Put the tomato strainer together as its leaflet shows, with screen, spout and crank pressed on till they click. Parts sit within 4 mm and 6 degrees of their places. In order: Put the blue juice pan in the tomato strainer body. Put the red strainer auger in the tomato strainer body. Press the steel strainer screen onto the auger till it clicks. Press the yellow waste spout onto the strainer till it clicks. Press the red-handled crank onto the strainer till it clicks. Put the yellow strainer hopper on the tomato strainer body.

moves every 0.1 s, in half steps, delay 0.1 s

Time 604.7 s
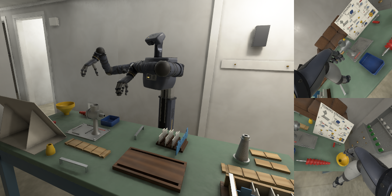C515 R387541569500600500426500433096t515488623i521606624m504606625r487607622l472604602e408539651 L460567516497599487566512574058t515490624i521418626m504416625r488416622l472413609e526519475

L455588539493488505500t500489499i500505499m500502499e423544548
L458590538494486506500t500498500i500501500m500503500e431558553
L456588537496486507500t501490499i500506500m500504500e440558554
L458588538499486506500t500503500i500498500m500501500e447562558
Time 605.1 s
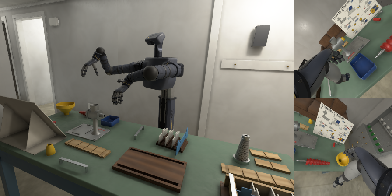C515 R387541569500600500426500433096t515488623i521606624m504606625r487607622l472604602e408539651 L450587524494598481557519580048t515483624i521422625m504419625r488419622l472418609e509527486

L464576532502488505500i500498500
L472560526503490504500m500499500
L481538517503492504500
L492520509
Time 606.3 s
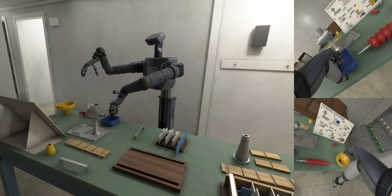C515 R387541569500600500426500433096t515488623i521606624m504606625r487607622l472604602e408539651 L440613532492598481548521586042t515482624i521425625m504425625r488424622l472422609e499546500

L500538500t500497500i500504500r500505500l500504500e510538506
L503522499t500497500i500504500m500505500r500505500l500504500
Lt500497500i500504500m500504500r500505500l500504500
L500500500t500497500i500504500m500505500r500505500l500505500
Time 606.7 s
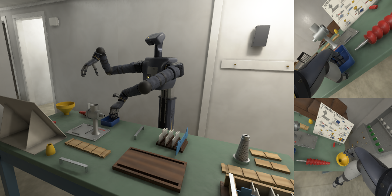C515 R387541569500600500426500433096t515488623i521606624m504606625r487607622l472604602e408539651 L441620532492598481548521585032t515478624i521430625m504431625r488431622l472427609e501552501

Lt500496500i500504500m500505500r500505500l500505500
Li500504500m500505500r500505500l500505500
Lt500496500i500504500m500505500r500505500l500506500
Lt500496500i500504500m500505500r500505500l500506500
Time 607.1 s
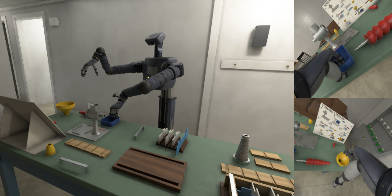C515 R387541569500600500426500433096t515488623i521606624m504606625r487607622l472604602e408539651 L440620532492598481548521585023t515474624i521435625m504437625r488437622l472433610e501552501

Lt500496500i500504500m500505500r500505500l501506500
Lt500496500i500504500m500505500r500505500l501506500
Lt500496500i500504500m500505500r500505500l500506500
Lt500496500i500504500m500505500r500505500l500506500
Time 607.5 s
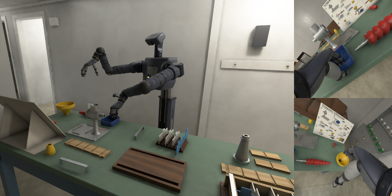C515 R387541569500600500426500433096t515488623i521606624m504606625r487607622l472604602e408539651 L440620532492598481548521585014t515470624i521439625m504442625r488442622l473440610e501552501

Lt500496500i500505500m500505500r500505500l500505500
Lt500496500i500505500m500505500
Lt500496500i500505500m500503500
Lt499495500i500505500
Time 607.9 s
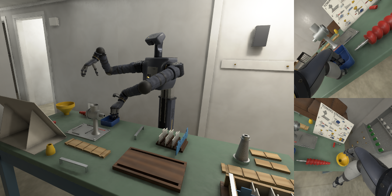C515 R387541569500600500426500433096t515488623i521606624m504606625r487607622l472604602e408539651 L440620532492598481548521585003t516465624i521445625m504448626r488449622l472446610e501552501

Lt499495500
Lt500497499i500502499m500502499r500504500l500504500
Lt501492497i500504498m500504498
L500496500t501487494i499507496m500505497
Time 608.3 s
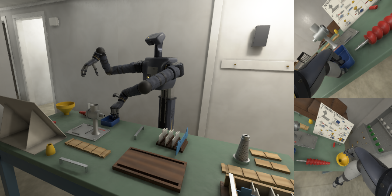C515 R387541569500600500426500433096t515488623i521606624m504606625r487607622l472604602e408539651 L440620532492598481548521585000t515463625i521447626m504449626r487450622l472448610e501552501

L498468499t501486495r500503499
L491438495t501486495i499508497m500505498
L466430479
L436440462500502500500i500510497r501502499e490456494
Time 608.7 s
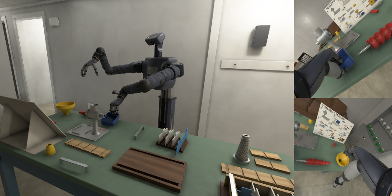C515 R387541569500600500426500433096t515488623i521606624m504606625r487607622l472604602e408539651 L439611532492598481548521585000t516462624i521446625m503450625r487452622l472450610e500549500

L415464450502510497500e490458497
L408486444506518494500e495470497
L406502438505516496500
L407508437502510501500e491522520
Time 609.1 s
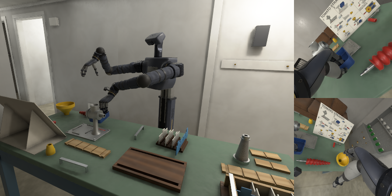C515 R387541569500600500426500433096t515488623i521606624m504606625r487607622l472604602e408538651 L420605520494599484555517582000t516462624i522447626m503450625r488452622l472451610e498541499

L415514434495502504500e490550534
L428520428492492507500e489554544
L457520437491488509500e489538535
L486516451492490507500
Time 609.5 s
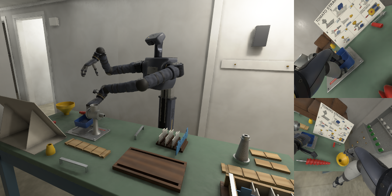C515 R387541569500600500426500433096t515488623i521606624m504606625r487607622l472604602e408539651 L403608506493598481554520582000t516462624i522447626m503450625r488452622l472451610e496548506

L500508472494494506500
L502504488
hold
hold
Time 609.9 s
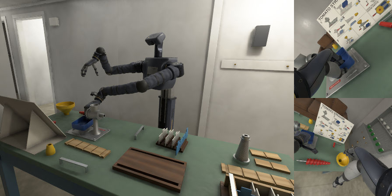C515 R387541568500600500426500433096t515488623i521606624m504606625r487607622l472604602e408539651 L403610500491597478550524583000t516462624i522447626m503450625r488452622l472451610e496551508

L500500500
hold
L502502501497500501500
L502512501494504503500
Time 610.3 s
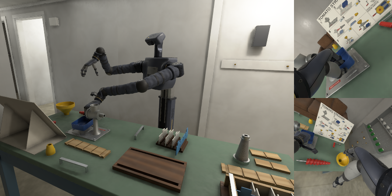C515 R387541569500600500426500433096t515488623i521606624m504606625r487607622l472604602e408539651 L403610500490597478550524583000t516462624i522447626m503450625r488452622l472451610e496551508

L501524503489508503500e509528505
L500530500487510502500e509534508
L500530500487510502500t499487496m501504498e509530509
L500524500e506524510
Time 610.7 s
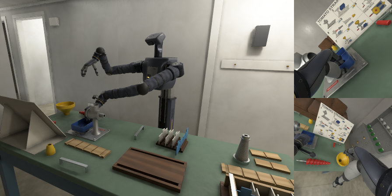C515 R387541569500600500426500433096t515488623i521606624m504606625r487607622l472604602e408539651 L402615500487595471554531578000t516462624i522447626m503450625r488452622l472451610e497555509

L501520503e506520510
L502512501
hold
hold
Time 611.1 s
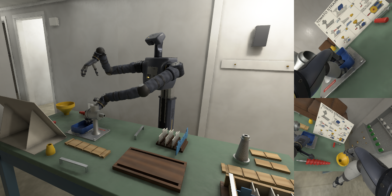C515 R387541569500600500426500433096t515488623i521606624m504606625r487607622l472604602e408539651 L402618500486594469555533577000t516462624i522447626m504450625r488452622l472451610e498559510

R501526489500496504500t500505501i500495501m500495500r500495500l500497502 Lt500493498i499505498m500502499r500501499
R503554479499492511500 L500500500t500501500i500501500m500501500r500501500
R503576474498490512500i500494501m500495500r500495500l500497502 Lt500502500i500498500m500498500r500498500l500498500
R502586471495488513500t500504500i500496500m500495500r500496500l500496502 L500496500t500503500i500497500m500497500r500497500l500497500
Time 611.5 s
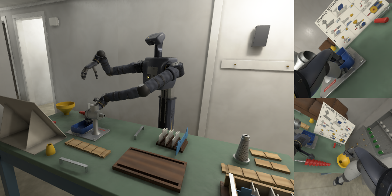C515 R387547566496600500428497431095t515492624i521601625m504603625r488603622l472602603e409541652 L402618500486594469555533577000t516463624i521447626m504450626r488452622l472451610e498559510

R500592470494486510500t500510502i500495501m500498500 L500468500t500503500i500496500m500496500r500495500l500495500
R500592472493484508500t500502500i500499500m500497500l500498501 L503436499499500502500t500507500i500491500m500489500r501493499l500490500
R499592474493484508500m500499500 L509416500495506509500t500510500i500488500m500487500r500481501l500482500
R499592474492482507500 L518408501492512518500t499507500m500488500r500484500l500486500e532470435
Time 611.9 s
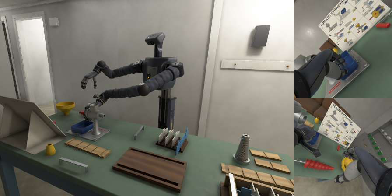C515 R387568559488599495437488423084t515498625i521597626m504599625r488599622l472599605e412548657 L403609500485594469555534576012t516469624i522440626m504442625r488446621l472443610e498557508

R498592476491482504500 L534404501490514522500m500493500r500490500l500491500e543468428
R496594479489480503500 L547404501490516522500r500497499l500497499e553468426
R494596483490478501500 L555408501491516520500e557468431
R492592486489478499500 L560410499493514517500l500499500
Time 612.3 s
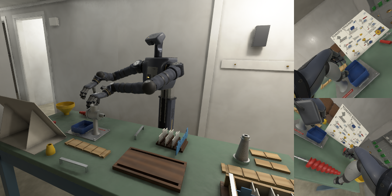C515 R386589554487598486450481416087t515496624i521598626m504598625r488599622l472599605e416556660 L410588500466587465556549567026t515474624i521432626m504433625r488432622l472431609e507550493

R493574492489482499500 L564414497495510513500
R495554497492486498500 L566416496497508510500
R498530499 L572418494498508508500e558462454
R500512500498496499500 L576420492500508504500e561454456
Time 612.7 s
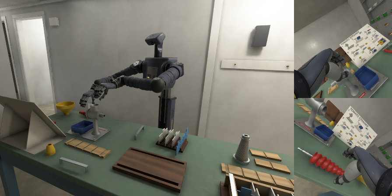C515 R384603552490597479460477411087t515496624i521598626m504598625r488599622l472599605e418560661 L423568500455582465556556560026t515474624i521432626m504433625r488432621l472430609e520544480

R501504498 L578424488
L580428488502504497500
L581434486504502493500
L584436481508500491500e570456473
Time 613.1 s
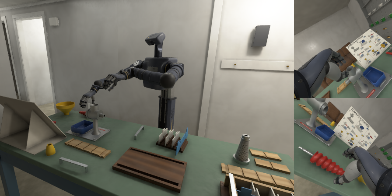C515 R385604552491597478461477411087t515496624i521598626m504598625r488599622l472599605e418560661 L441552498454582467559556558026t515474624i521432626m504433625r488432621l472430609e534536472

L588442478510498487500e572452478
Re503504502 L592448476510496483500
L594454472513494477500
L592460467515494474500
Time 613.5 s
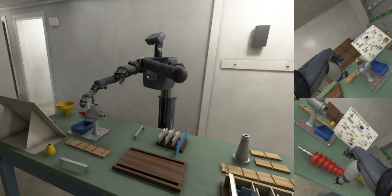C515 R385604552491597478461476411087t515496624i521598626m504598625r488599622l472599605e419560661 L458541494461587471562548562026t515474624i521432626m504433625r488432621l472430609e549526467

L586462466517492470500
L579466469518490469500
L561470477514490471500e529464502
L538474485510492478500
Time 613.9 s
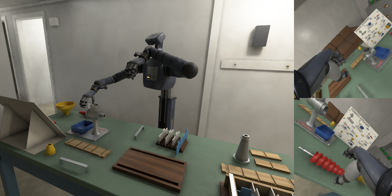C515 R385604552491597478461477411087t515496624i521598626m504598625r488599622l472599605e419561661 L479532486484597481566525571026t515474624i521432626m504433625r488432621l472430609e563520466

L517484494507496488500
hold
hold
hold
